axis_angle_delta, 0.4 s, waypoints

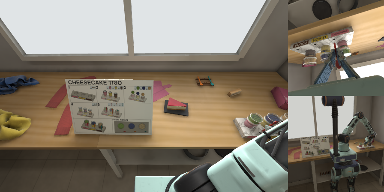R 312 -477 959, 71 0 -70, 0 100 0, 7. Base. Camera -1 135 1535, 67 0 -74, 0 -100 0

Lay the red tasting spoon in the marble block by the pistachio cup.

position: 0.0 0.4 -2.6; gripper: 0.4
base: 0.0 -0.1 0.0
